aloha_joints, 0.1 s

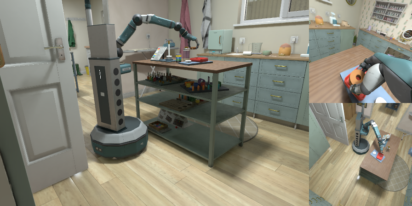R joints 56 31 76 29 39, 486 -566 962, 43 4 -90, 7 -100 -1, 47, tips 16 13 125, 22 74 126, 4 75 125. Torso joints 460. Base. Camera -1295 -1372 1050, 77 55 -30, 57 -82 -4
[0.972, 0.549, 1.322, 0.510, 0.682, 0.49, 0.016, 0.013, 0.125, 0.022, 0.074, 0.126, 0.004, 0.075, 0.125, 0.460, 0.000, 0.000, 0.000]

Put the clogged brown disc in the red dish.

[1.010, 0.662, 1.254, 0.456, 0.680, 0.33, 0.017, 0.030, 0.122, 0.021, 0.062, 0.123, 0.004, 0.069, 0.124, 0.460, 0.000, 0.000, 0.000]
